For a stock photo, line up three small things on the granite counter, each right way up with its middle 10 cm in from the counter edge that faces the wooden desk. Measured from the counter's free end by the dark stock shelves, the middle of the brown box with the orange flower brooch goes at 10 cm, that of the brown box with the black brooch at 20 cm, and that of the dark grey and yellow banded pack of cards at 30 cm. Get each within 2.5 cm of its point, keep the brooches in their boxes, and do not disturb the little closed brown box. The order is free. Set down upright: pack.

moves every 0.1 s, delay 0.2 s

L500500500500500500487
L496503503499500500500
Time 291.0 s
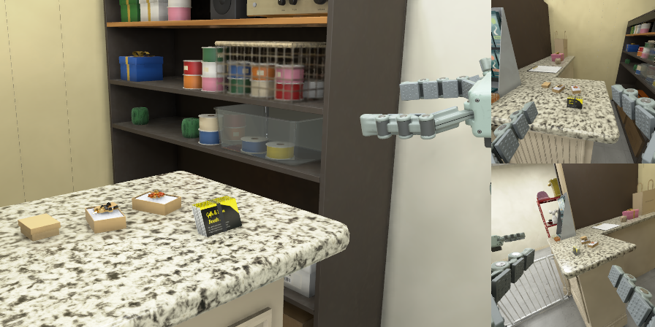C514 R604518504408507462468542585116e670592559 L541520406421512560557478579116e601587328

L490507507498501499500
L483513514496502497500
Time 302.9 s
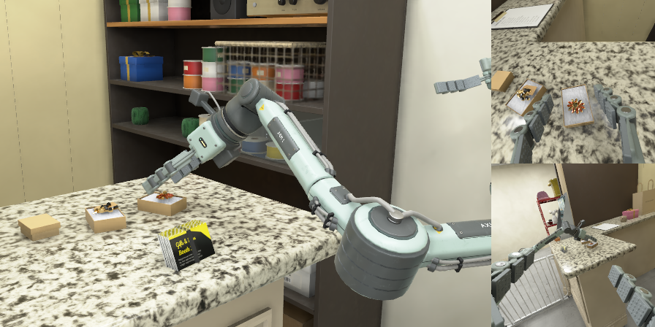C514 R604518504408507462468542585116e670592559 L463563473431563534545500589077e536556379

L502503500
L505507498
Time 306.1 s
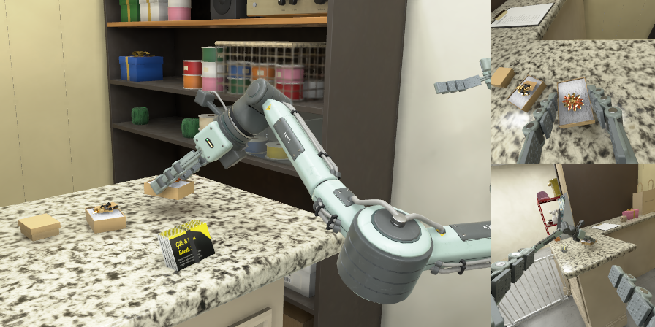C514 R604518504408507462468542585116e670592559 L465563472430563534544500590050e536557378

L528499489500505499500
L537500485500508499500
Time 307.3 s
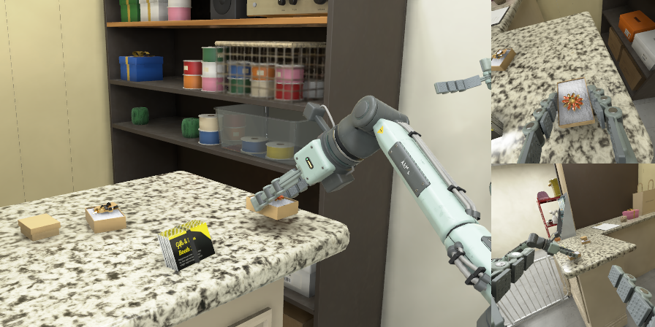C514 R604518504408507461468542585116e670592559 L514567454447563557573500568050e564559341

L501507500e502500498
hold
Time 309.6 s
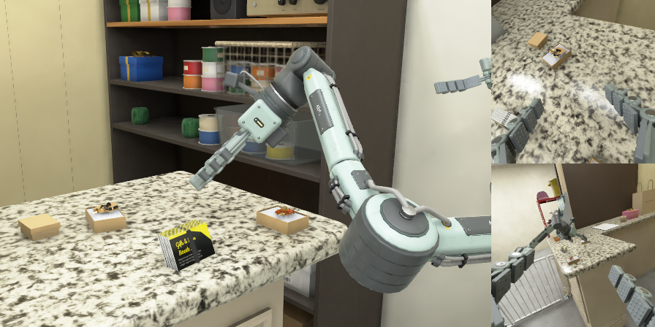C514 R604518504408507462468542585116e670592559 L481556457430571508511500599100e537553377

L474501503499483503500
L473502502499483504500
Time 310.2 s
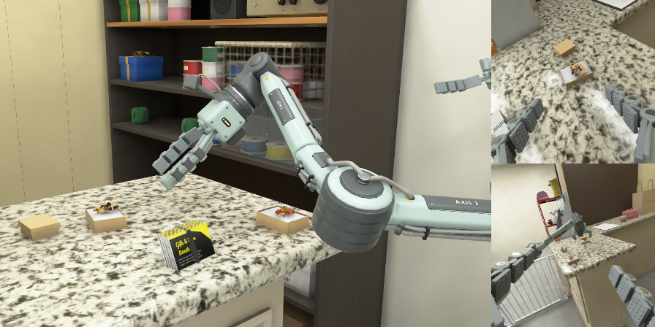C514 R604518504408507462468542585116e670592559 L462557459429567477470502595100e531551398

L471510499500492504500
L481510498500497502500
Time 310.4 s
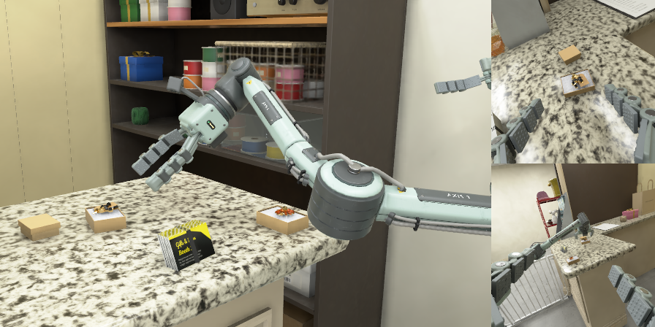C514 R604518504408507462468542585116e670592559 L455558460430564467459501591100e531550406

L491506498
L497503499
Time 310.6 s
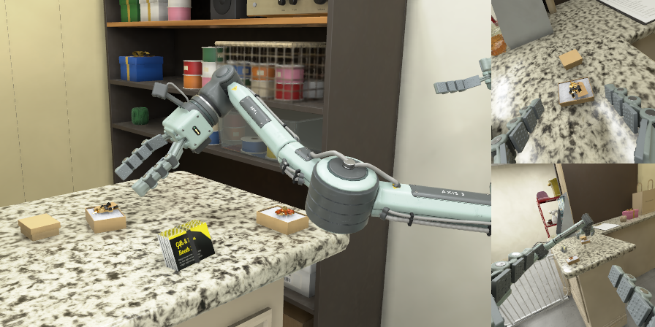C514 R604518504408507462468542585116e670592559 L449560460431562464454500589100e531550411

hold
L500500500
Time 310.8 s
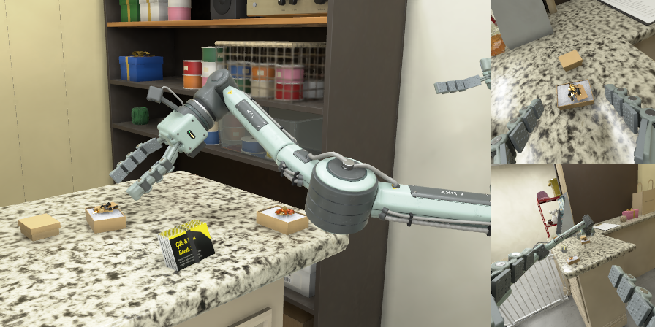C514 R604518504408507462468542585116e670592559 L448562459431562463453500589100e531551412

L499501500
L496506498
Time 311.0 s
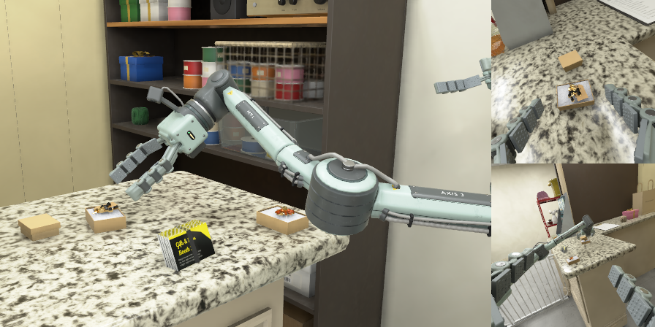C514 R604518504408507462468542585116e670592559 L447562459430562464454500589100e531551412

L491513495
L487518493
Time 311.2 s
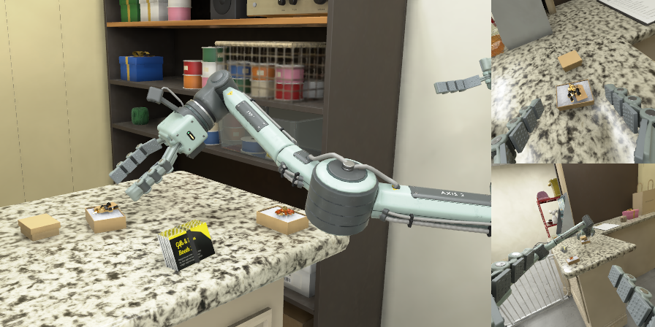C514 R604518504408507462468542585116e670592559 L447563459430562464454500589100e531551411

L486519492
L489516494
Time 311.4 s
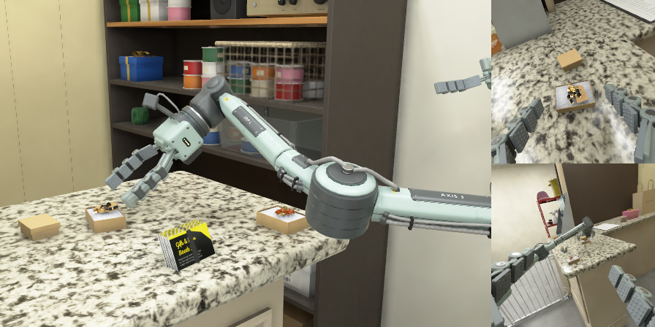C514 R604518504408507462468542585116e670592559 L445565458430562464454500589100e530552411

L493511496
L496505498
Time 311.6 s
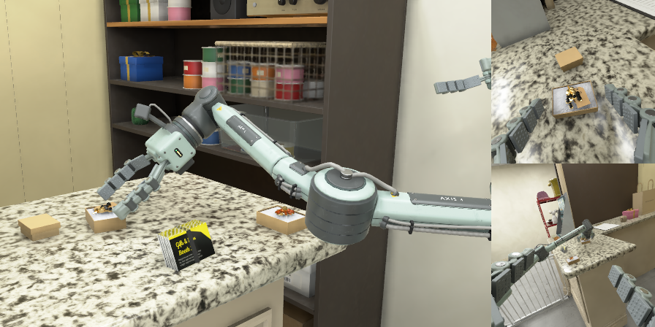C514 R604518504408507462468542585116e670592559 L441570456430562464454500589100e530555410

hold
L500500500
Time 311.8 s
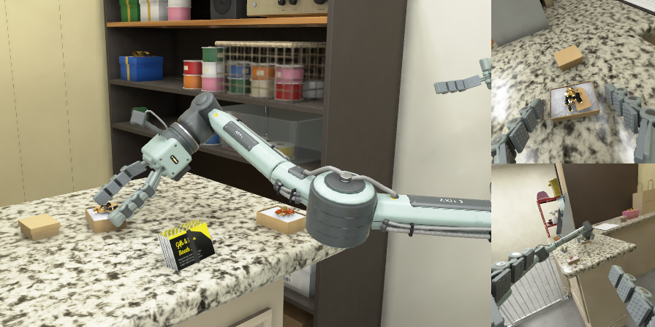C514 R604518504408507462468542585116e670592559 L440572455430562464454500589100e530555410

L500500501500500500469
hold
hold
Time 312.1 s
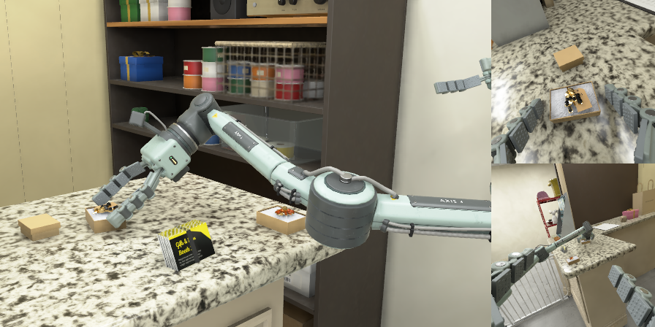C514 R604518504408507462468542585116e670592559 L440572455430562464454500589100e530555410

hold
hold
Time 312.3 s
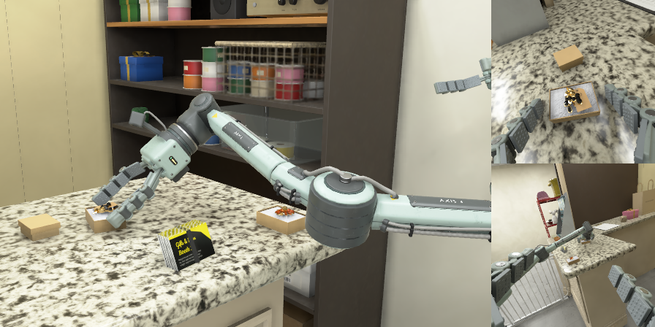C514 R604518504408507462468542585116e670592559 L440572455430562464454500589100e530555410

hold
hold
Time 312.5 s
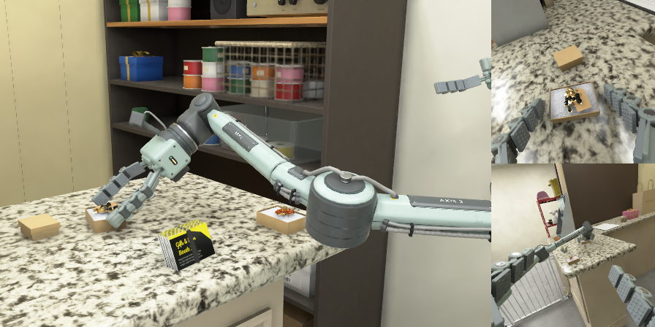C514 R604518504408507462468542585116e670592559 L440572455430562464454500589095e530555410

hold
hold
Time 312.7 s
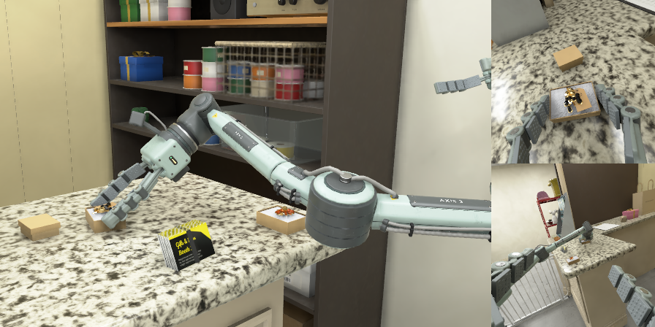C514 R604518504408507462468542585116e670592559 L440572455430562464454500589073e530555410

L501495499
L502490499
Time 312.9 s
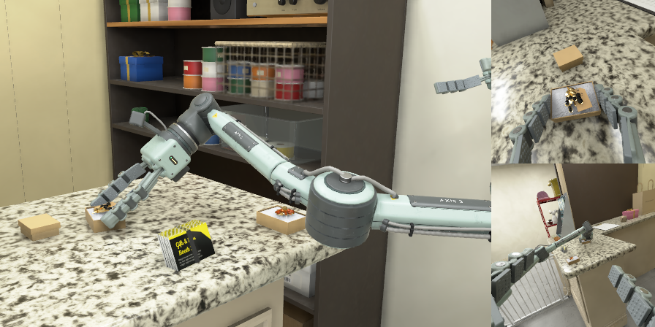C514 R604518504408507462468542585116e670592559 L440572455430562464454500589072e530555410

L504485499
L507484499
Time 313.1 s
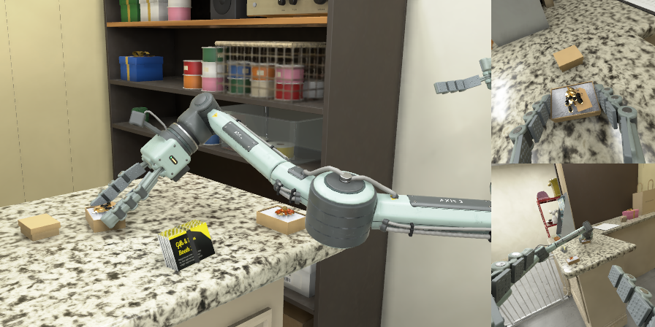C514 R604518504408507462468542585116e670592559 L440570455430562464454500589072e530554410

L508487498
L507492497
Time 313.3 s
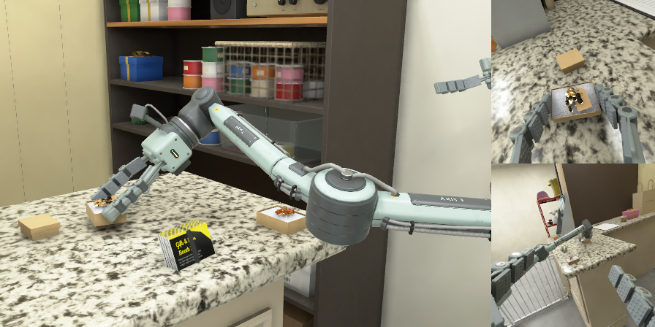C514 R604518504408507462468542585116e670592559 L442567455430562464454500589072e530553410

L503496498
L501499499
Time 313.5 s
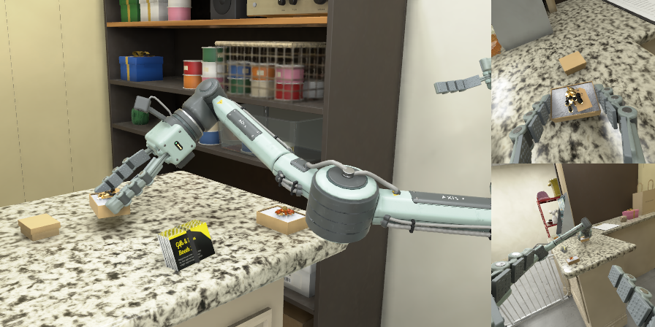C514 R604518504408507462468542585116e670592559 L443565455430562464454500589072e530553409

hold
hold
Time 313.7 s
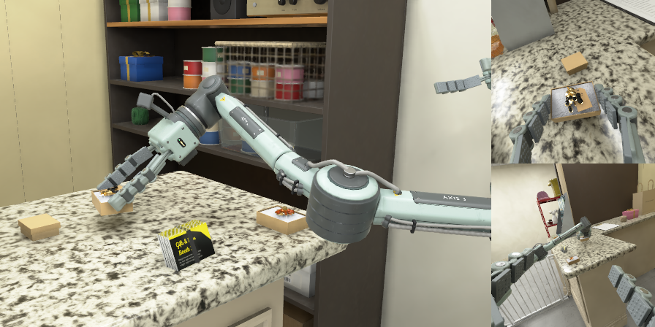C514 R604518504408507462468542585116e670592559 L444564454430562464454500589072e530552408

L507500499
L515500499500499500500
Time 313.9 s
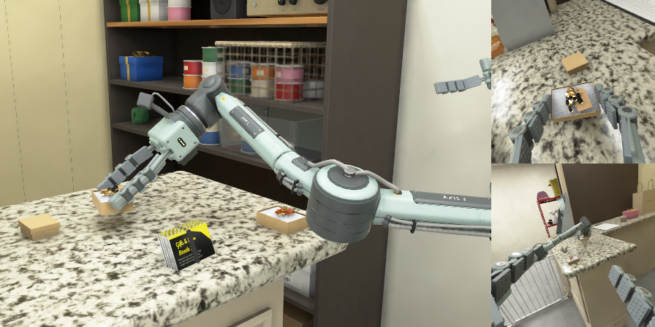C514 R604518504408507462468542585116e670592559 L444564454430562464454500589072e530552408

L524500498500497500500e501499489
L532500497500496500500
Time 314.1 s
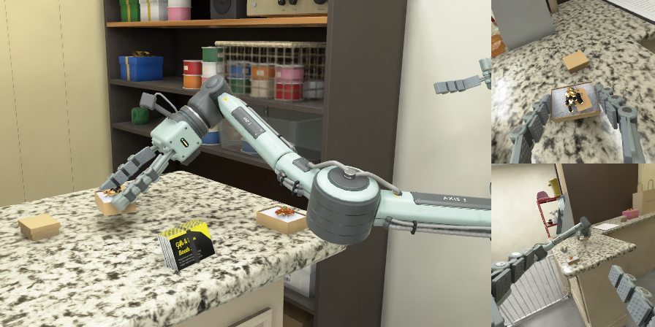C514 R604518504408507462468542585116e670592559 L446564454430562464454500589072e530553408

L537499495500495499500
L538499496500494499500
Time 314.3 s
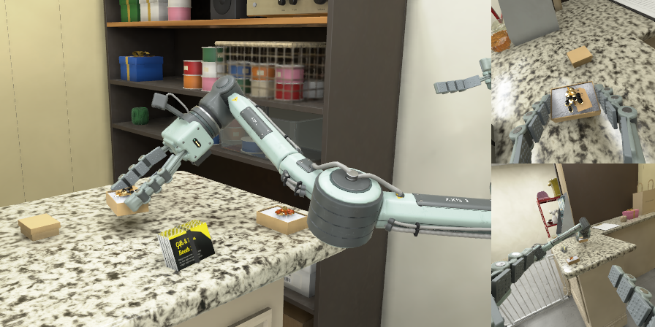C514 R604518504408507462468542585116e670592559 L452564454431562462452500588072e531553405

L536499497500494499500e503482490
L534500496500494499500e507462485
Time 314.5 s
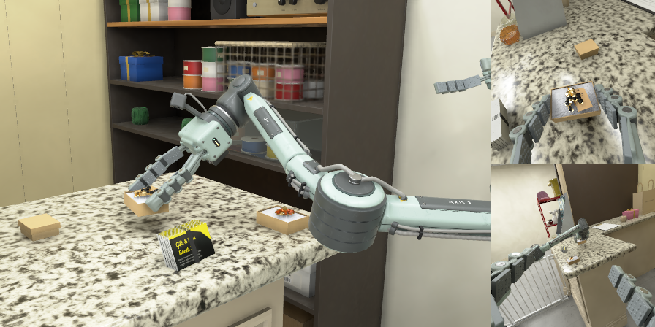C514 R604518504408507462468542585116e670592559 L463563452433562459448500585072e531553402

L534499492500494499500e510455485
L536500491501493499500e512456488
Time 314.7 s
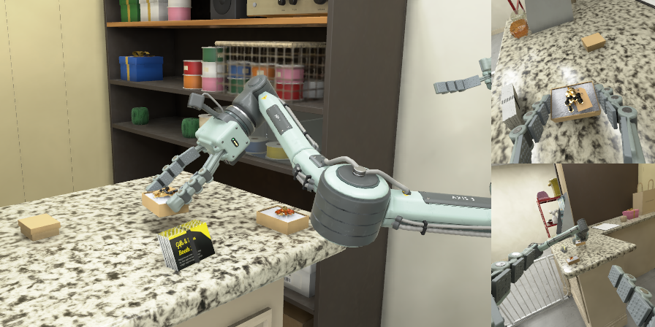C514 R604518504408507461468542585116e670592559 L468563452434562457445500584072e531550400

L537500488501493499500e514459489
L537499485500493499500e516462488
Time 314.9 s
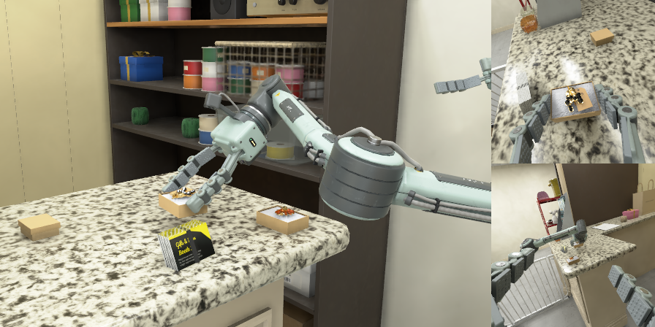C514 R604518504408507461468542585116e670592559 L476563450436562454442500581072e533541397

L534502481500494499500e515470486
L531505478500494499500e513479483
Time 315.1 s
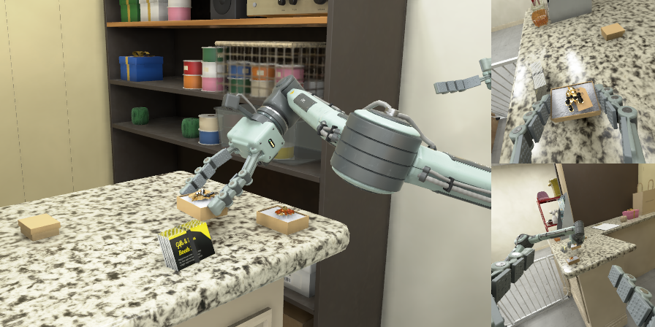C514 R604518504408507461468542585116e670592559 L486563446438562451437499578072e538528393

L523511480e509490486
L513517488500497499500
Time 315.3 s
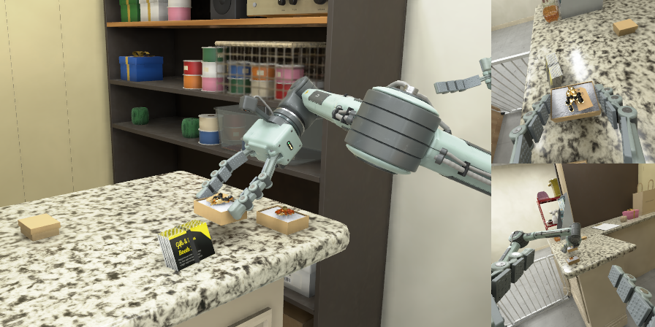C514 R604518504408507461468542585116e670592559 L491564443440562449435499576072e540525391

L506518494
L502513498500499499517
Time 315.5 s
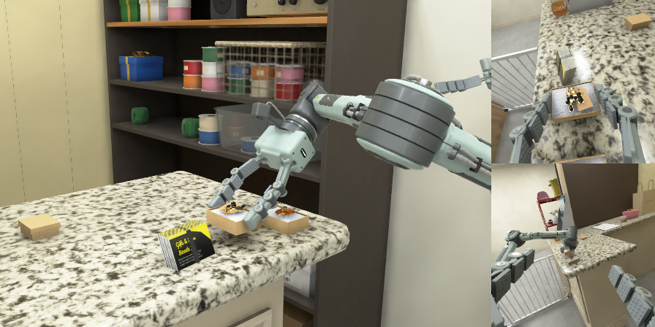C514 R604518504408507462468542585116e670592559 L496567439441562448433499575072e542523387

L501507500
L500503500500500500500
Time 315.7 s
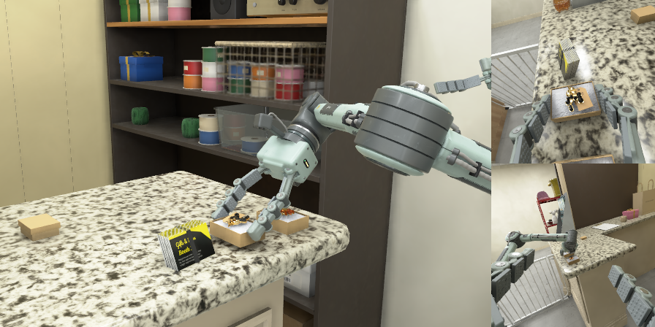C514 R604518504408507462468542585116e670592559 L497571438442562447433500574072e541524386

hold
hold
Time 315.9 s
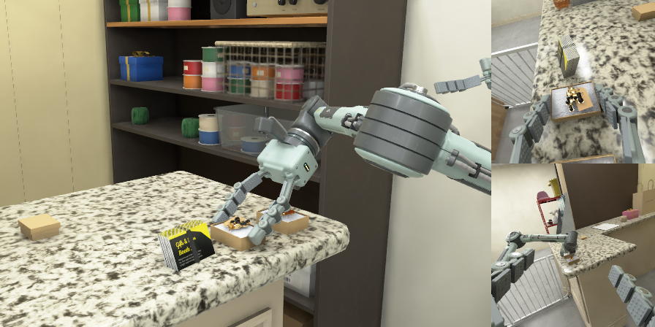C514 R604518504408507462468542585116e670592559 L497572438442562447432500574074e541525386

hold
hold
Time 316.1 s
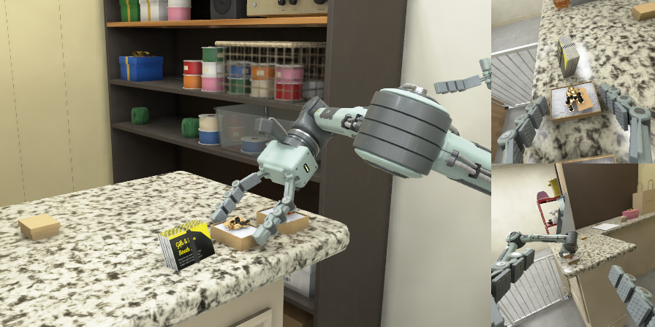C514 R604518504408507462468542585116e670592559 L497572438442562447432500574089e541525386

hold
L501491501
L503480503e505487502
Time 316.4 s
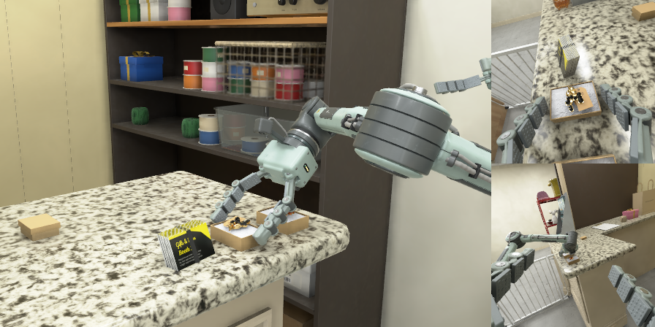C514 R604518504408507462468542585116e670592559 L497572438442562447432500574089e541525386

L506467506e511474506
L509459509500500500527e516467509
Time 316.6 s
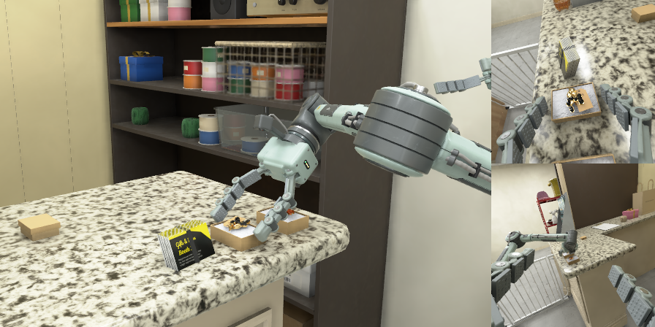C514 R604518504408507462468542585116e670592559 L497569438442562447432500574089e541524386

L512457511e518466511
L513459511e518468512
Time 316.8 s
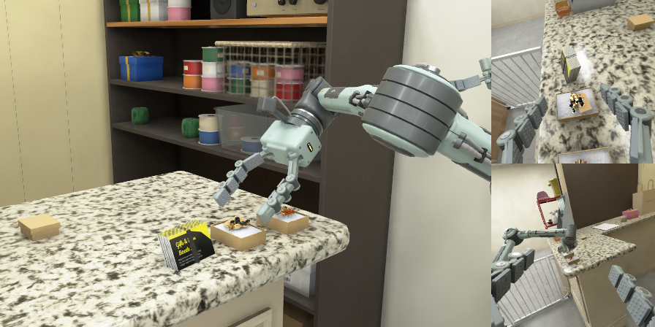C514 R604518504408507462468542585116e670592559 L499561440442562447432500574089e543519387

L510469509e515476510
L507481507e510485507
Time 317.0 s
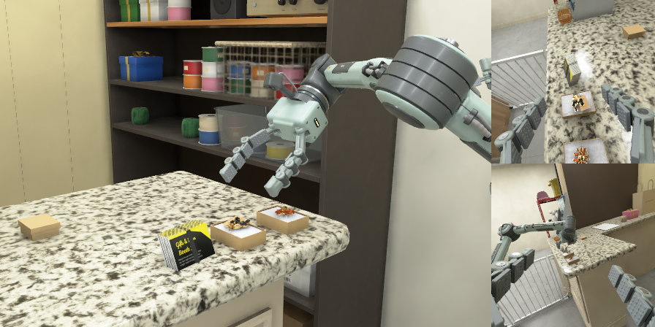C514 R604518504408507462468542585116e670592559 L502550443442562447432500574101e549508391

L503491504e505493504
Le502497501
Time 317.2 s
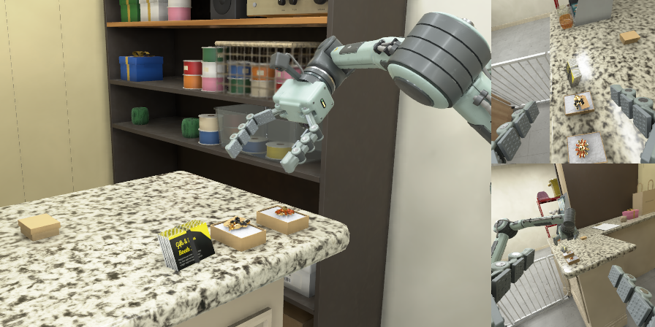C514 R604518504408507462468542585116e670592559 L504546444442562447432500574116e551506392

hold
hold
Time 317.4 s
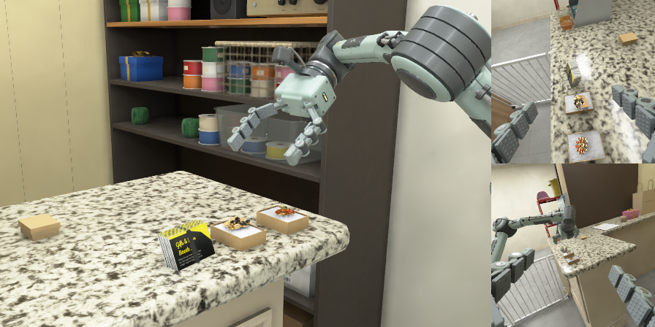C514 R604518504408507462468542585116e670592559 L504544445442562447432500574116e552504393

hold
hold
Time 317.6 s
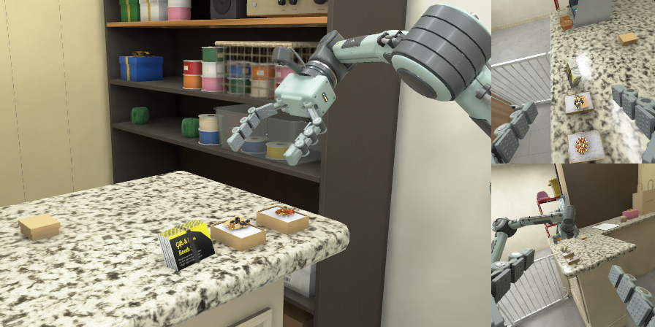C514 R604518504408507462468542585116e670592559 L504544445442562447432500574116e552504393

hold
hold
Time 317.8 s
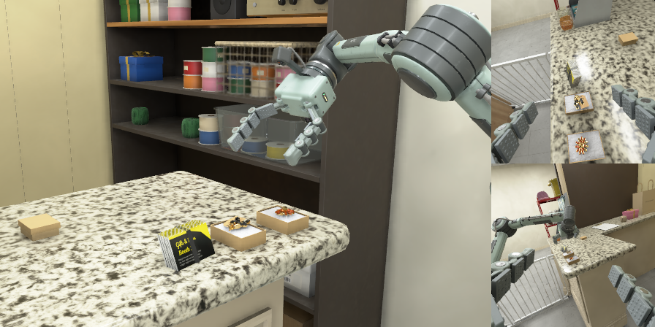C514 R604518504408507462468542585116e670592559 L504544445442562447432500574116e552504393

hold
hold
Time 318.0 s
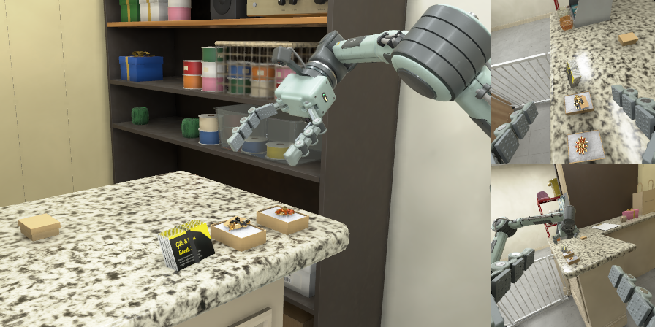C514 R604518504408507462468542585116e670592559 L504544445442562447432500574116e552504393

hold
hold
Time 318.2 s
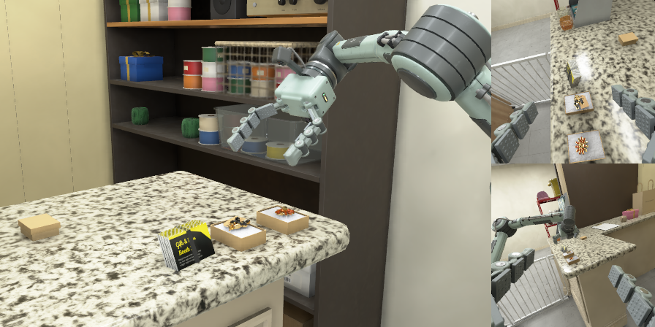C514 R604518504408507462468542585116e670592559 L504544445442562447432500574116e552504393

done
